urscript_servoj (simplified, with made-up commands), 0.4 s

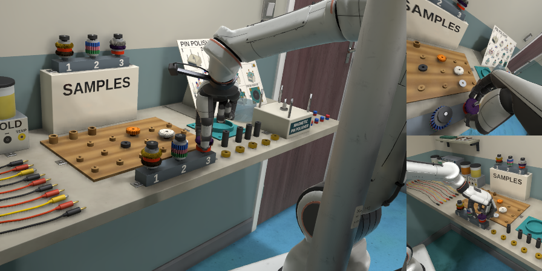R joints -13 -18 130 -48 51 48, 501 27 65, 0 0 -100, 88 -47 0, 42, tips 21 34 177, 34 97 178, 9 98 178, -14 61 79, -31 60 72. Torso joints 394. Base. Camera -360 558 463, 80 -49 -36, -49 -87 10
servoj([-0.2232, -0.3171, 2.2757, -0.8447, 0.8911, 0.8397])
rq_move(176)
set_thumb([0.021, 0.034, 0.177])
set_index([0.034, 0.097, 0.178])
set_middle([0.009, 0.098, 0.178])
set_ring([-0.014, 0.061, 0.079])
set_little([-0.031, 0.060, 0.072])
set_torso([0.394])
set_base([0.000, 0.000, 0.0000])

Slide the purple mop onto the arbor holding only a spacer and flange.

servoj([-0.2086, -0.2439, 2.1526, -0.7961, 0.9186, 0.7376])
rq_move(159)
set_thumb([0.021, 0.030, 0.177])
set_index([0.034, 0.103, 0.178])
set_middle([0.009, 0.104, 0.178])
set_ring([-0.014, 0.057, 0.087])
set_little([-0.031, 0.057, 0.077])
